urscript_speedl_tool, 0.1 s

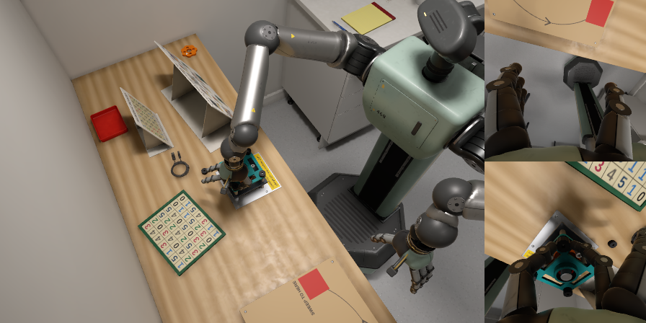R -68 1102 567, -4 100 2, -96 -5 28, 19, tips 0 -22 145, 23 103 128, 0 14 147, -23 103 128. L 368 944 258, 0 100 0, -61 0 80, 126, tips 0 76 145, 23 -74 147, 0 -74 147, -23 -74 147. Base. Camera 1222, -3 86 51, 100 4 0

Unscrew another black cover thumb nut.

speedl(in_tool([0.000, 0.000, 0.000, 0.00, 0.00, -0.09]), a=5) # right
rq_move(247) # right
set_thumb([0.000, 0.000, 0.000]) # right
set_index([0.000, 0.000, 0.000]) # right
set_middle([0.000, 0.000, 0.000]) # right
set_ring([0.000, 0.000, 0.000]) # right
speedl(in_tool([0.000, 0.000, 0.000, 0.00, 0.00, 0.00]), a=5) # left
rq_move(0) # left
set_thumb([0.000, 0.000, 0.000]) # left
set_index([0.000, 0.000, 0.000]) # left
set_middle([0.000, 0.000, 0.000]) # left
set_ring([0.000, 0.000, 0.000]) # left
set_base([0.000, 0.000, 0.00])
